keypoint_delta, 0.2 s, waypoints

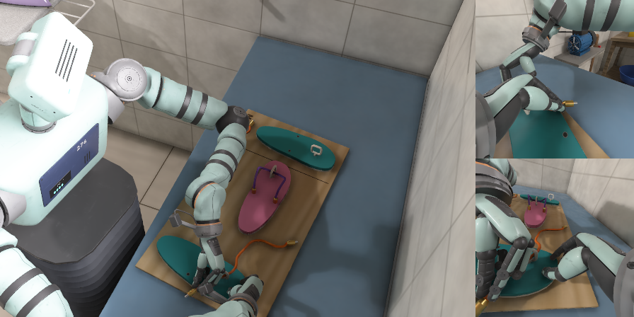R 28 1036 466, -34 84 43, 79 0 62, 11, tips 13 22 105, 13 55 105, 5 37 62. L -60 1031 464, -43 78 -46, -73 0 68, 0, tips 14 -32 106, 14 -46 106, 5 -37 58. Base. Camera 1874, 2 78 63, 100 -3 0

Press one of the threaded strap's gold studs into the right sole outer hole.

R499505500496500497503500503t496497500i500500500m500500500 L490494477492499509490499507t500484495i502511496m500500501 B500500500
